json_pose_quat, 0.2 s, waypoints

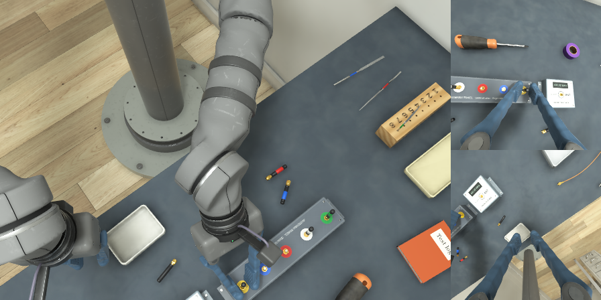R 620 -305 156, 0 0 -100, -34 -94 0, 22. L 764 -115 70, 53 -8 -84, 6 -99 12, 14. Camera 801 -167 821, -33 18 -93, 48 88 0
{"right": {"position": [0.620, -0.305, 0.156], "rotation": [0.000, -0.985, 0.175, -0.001], "gripper": 0.022}, "left": {"position": [0.764, -0.115, 0.070], "rotation": [0.052, 0.959, 0.044, 0.274], "gripper": 0.014}}

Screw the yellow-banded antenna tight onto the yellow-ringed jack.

{"right": {"gripper": 0.021}, "left": {"rotation": [0.061, 0.935, 0.190, 0.293], "gripper": 0.000}}
